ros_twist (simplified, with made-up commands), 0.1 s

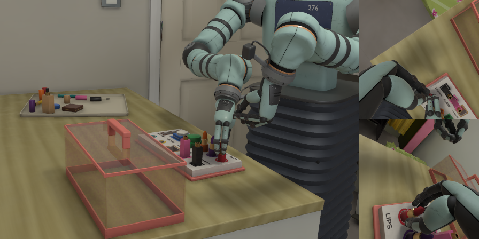R 562 61 856, 4 -1 -100, 93 38 4, 23, tips 13 22 105, 20 56 105, 6 58 106. L 634 147 965, -9 -87 -48, -4 -48 88, 0, tips 10 -34 103, 19 -38 104, 3 -42 105. Base. Camera 1363 624 1195, -72 -64 -27, -67 74 4

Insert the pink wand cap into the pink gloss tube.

right_twist: {linear: {x: 0.002, y: 0.002, z: 0.117}, angular: {x: 0.00, y: 0.00, z: 0.00}}
right_gripper: {position: 0.027}
right_thumb: {thumb_x: 0.000, thumb_y: 0.000, thumb_z: 0.000}
right_index: {index_x: 0.000, index_y: 0.007, index_z: 0.010}
right_middle: {middle_x: 0.000, middle_y: 0.000, middle_z: 0.000}
left_twist: {linear: {x: 0.000, y: 0.000, z: 0.000}, angular: {x: 0.00, y: 0.00, z: 0.00}}
left_gripper: {position: 0.000}
left_thumb: {thumb_x: 0.000, thumb_y: 0.000, thumb_z: 0.000}
left_index: {index_x: 0.000, index_y: 0.000, index_z: 0.000}
left_middle: {middle_x: 0.000, middle_y: 0.000, middle_z: 0.000}
cmd_vel: {linear: {x: 0.000, y: 0.000}, angular: {z: 0.00}}
